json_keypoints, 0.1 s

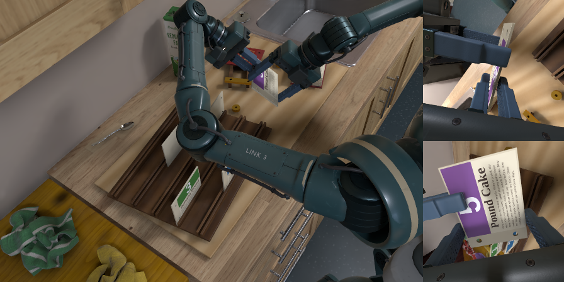R 455 167 197, 36 61 -70, -36 -60 -71, 89. L 508 169 217, -35 -61 -71, 36 61 -70, 13. Base. Camera -187 559 878, 61 -22 -76, -43 -90 -8
{"right": {"points": [411.1, 93.7, 280.9, 474.1, 200.3, 235.5, 435.1, 134.3, 157.8]}, "left": {"points": [550.1, 242.3, 302.5, 514.0, 179.6, 205.3, 501.9, 159.1, 228.8]}, "base": [0.0, 0.0, 0.000]}

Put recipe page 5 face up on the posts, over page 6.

{"right": {"points": [411.2, 93.6, 281.0, 473.1, 198.4, 233.6, 436.3, 136.0, 160.1]}, "left": {"points": [551.2, 243.7, 304.4, 515.1, 181.0, 207.3, 503.0, 160.6, 230.7]}, "base": [0.0, -0.2, 0.000]}
